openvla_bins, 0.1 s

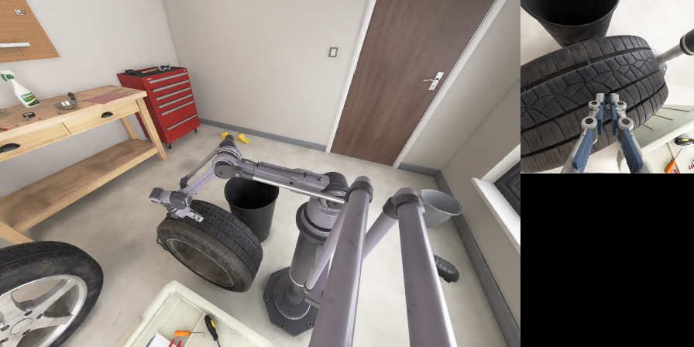R -300 213 845, 41 55 73, 65 39 -65, 8. Camera 1396, 0 -76 -64

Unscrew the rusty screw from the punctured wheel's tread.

128 128 128 128 128 128 22
